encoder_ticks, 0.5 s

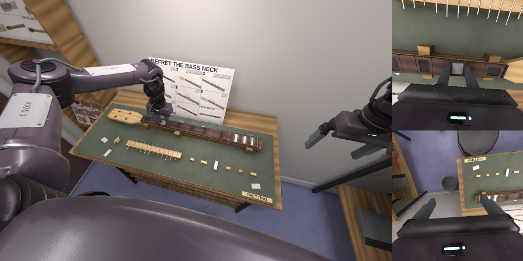R joints -22 134 26 119 -65 33 145, 420 -292 304, 0 0 -100, 0 100 0, 110. L joints 88 44 -110 74 -69 4 121, 549 314 74, 0 0 -100, -1 100 0, 34. Torso joints 835. Base. Head 16 54. Camera 126 20 675, 56 16 -82, 27 -96 0
1800,3574,2339,3404,1311,2420,3701,110,3047,2549,798,2886,1265,2096,3430,34,835,0,0,2048,2225,2667

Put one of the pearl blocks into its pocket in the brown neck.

1801,3574,2339,3406,1310,2420,3702,110,3058,2570,805,2906,1250,2094,3445,33,835,0,0,2048,2225,2667
